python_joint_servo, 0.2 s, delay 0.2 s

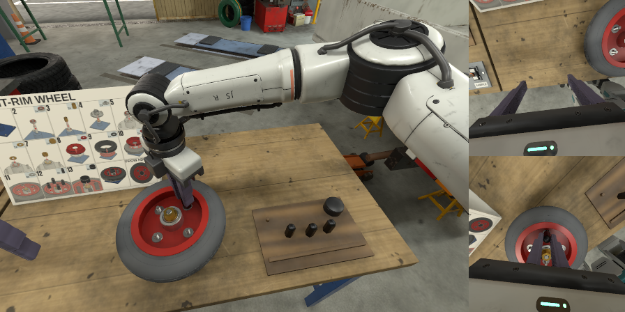R joints 98 0 -104 80 -79 78 -51, 437 59 939, 0 0 -100, -78 -62 1, 18. L joints 115 85 -107 127 97 -95 43, 329 360 1003, 0 0 -100, 1 -100 0, 104. Torso joints 394. Base. Camera 149 -13 1363, 68 -11 -72, -16 -99 0
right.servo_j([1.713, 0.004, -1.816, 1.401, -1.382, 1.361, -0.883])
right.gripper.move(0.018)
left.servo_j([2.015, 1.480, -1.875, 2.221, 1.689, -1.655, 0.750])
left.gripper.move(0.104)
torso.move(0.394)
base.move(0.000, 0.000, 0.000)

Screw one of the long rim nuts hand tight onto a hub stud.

right.servo_j([1.750, -0.004, -1.860, 1.406, -1.343, 1.322, -0.001])
right.gripper.move(0.008)
left.servo_j([2.016, 1.479, -1.875, 2.220, 1.690, -1.656, 0.750])
